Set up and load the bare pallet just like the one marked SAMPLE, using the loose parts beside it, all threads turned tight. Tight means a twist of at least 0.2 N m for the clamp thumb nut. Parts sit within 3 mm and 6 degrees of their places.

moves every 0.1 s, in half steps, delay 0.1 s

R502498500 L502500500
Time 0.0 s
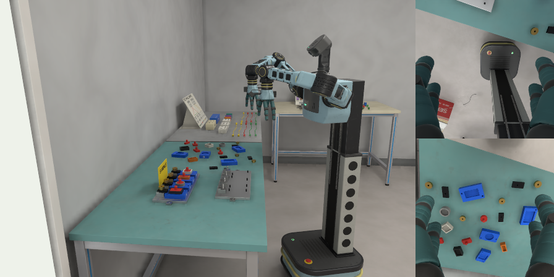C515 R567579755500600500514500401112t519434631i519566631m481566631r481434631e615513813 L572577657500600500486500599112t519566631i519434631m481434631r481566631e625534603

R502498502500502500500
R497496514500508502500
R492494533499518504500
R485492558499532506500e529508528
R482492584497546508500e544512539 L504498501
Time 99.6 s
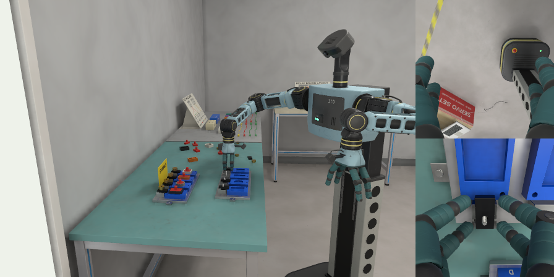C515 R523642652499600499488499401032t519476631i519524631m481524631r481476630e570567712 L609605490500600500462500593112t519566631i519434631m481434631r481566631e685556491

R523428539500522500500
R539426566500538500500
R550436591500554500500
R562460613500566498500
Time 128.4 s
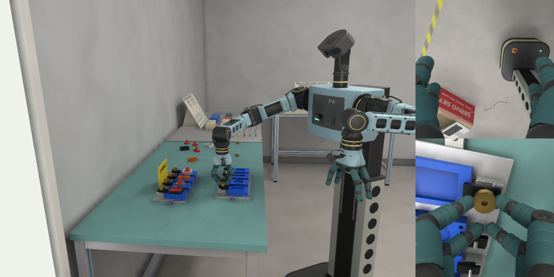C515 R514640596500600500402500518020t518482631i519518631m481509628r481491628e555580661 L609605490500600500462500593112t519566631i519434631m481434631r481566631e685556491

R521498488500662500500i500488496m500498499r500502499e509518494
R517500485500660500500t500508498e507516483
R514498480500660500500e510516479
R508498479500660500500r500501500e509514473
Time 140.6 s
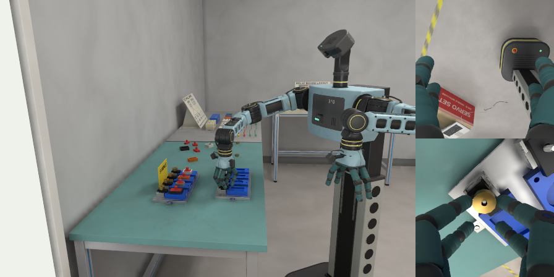C515 R516640589500600500569500573025t519480631i519520631m481519631r481480631e553573655 L609605490500600500462500593112t519566631i519434631m481434631r481566631e685557491

Rt500515494i500477490m500479491r500521491
Rt500523489i500465481m500468482r500532482
R500498500500528500500m500473484r500527484
R493498495500574500500i500468483m500483490r500517490
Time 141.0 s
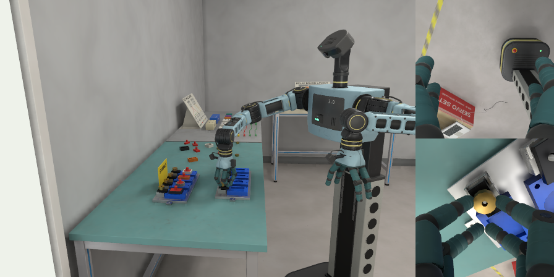C515 R516640589500600500566499575020t519482630i519518630m481505626r481495625e553573655 L609605490500600500462500593112t519566631i519434631m481434631r481566631e685557491

R487496494500618500500t500520492i500470485m500485492r500515492
R481496492500644500500t500519492i500472486m500487493r500513493
R478498498500654502500t500518493i500473487m500488494r500512494
R477498502500658502500t500517494i500474488r500511495e504498478
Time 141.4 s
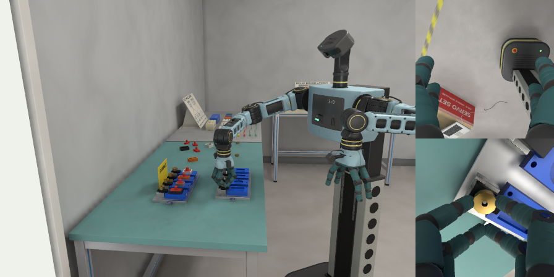C515 R514640588501600500594499533020t519482630i519518630m481505626r481494626e554574652 L609605490500600500462500593112t519566631i519434631m481434631r481566631e685557491

R478498508502660502500i500475489m500489495
R479498512502660500500t500516494m500490495r500510495
R483498517500660500500t500515495i500476490m500491496r500509496
R486498522500660500500t500514496i500478491m500493497r500507497
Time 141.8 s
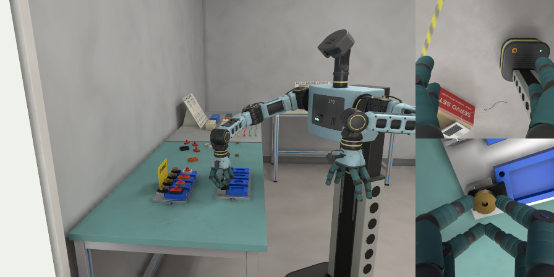C515 R511640588501600500586500449020t519482630i519518631m481505626r481494626e555574650 L609605490500600500462500593112t519566631i519434631m481434631r481566631e685556491

R489498524500662500500t500513496i500479492m500494497r500506497
R495498528502662500500t500512496i500481493m500495498r500505498e499504518
R501498529502660500500t500511497i500483494m500497499r500503499e496502524
R505498527502660500500t500510497i500485495m500498500r500501500
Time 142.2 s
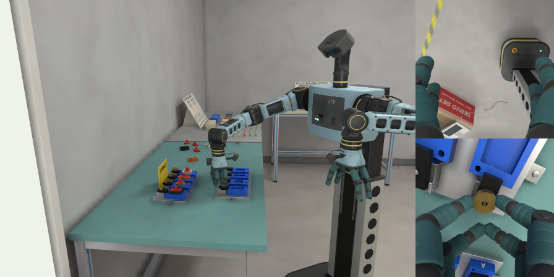C515 R509640591501600500514500401021t519481631i519518631m481506627r481494627e555575652 L609605490500600500462500593112t519566631i519434631m481434631r481566631e685556491

R511498527500660500500t500509497i500486495m500499500r500501500
R516498523500660500500t500508497i500488496m500501500r500499500
R521500520500660500500t500507498i500490497m500502501r500498501
R524500515500662500500t500506498i500491497m500503501r500497501e502512523
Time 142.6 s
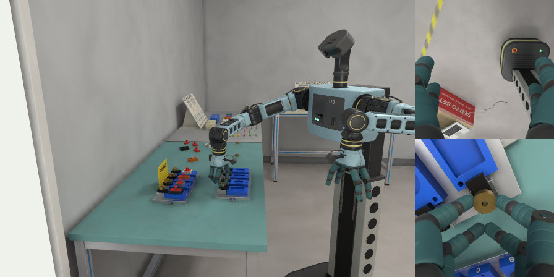C515 R510640595500600500425500434022t519481631i519519631m481507628r481492628e554577658 L609605490500600500462500593112t519566631i519434631m481434631r481566631e685556491

R524500511500662500500i500490497
R526498505500662500500
R527500499500660500500t500507498i500489496m500500499r500501500
R523498494500660500500t500508498i500487496m500498499r500502499
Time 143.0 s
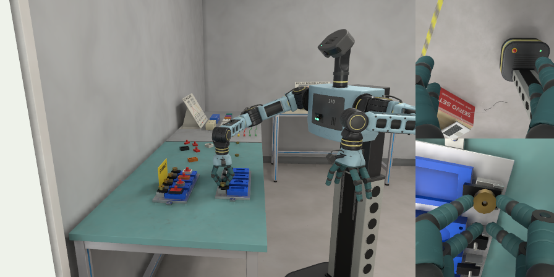C515 R514640596500600500402500518022t519481631i519519631m481509628r481490628e555580661 L609605490500600500462500593112t519566631i519434631m481434631r481566631e685556491

R523498488500660500500t500509497i500486495m500497498r500503498e505514493
R519498485500662500500m500497499
R513500482500662500500r500502499
R508500479500660500500
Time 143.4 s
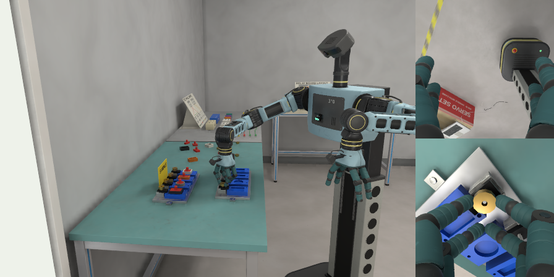C515 R517640594500600500452500588022t519481631i519519631m481507627r481492627e556583660 L609606490500600500462500593112t519566631i519434631m481434631r481566631e685556491

R505498483500634500500t500510497
R504498489500586500500
R503500496500544500500i501486495
Rt500509497i501486495
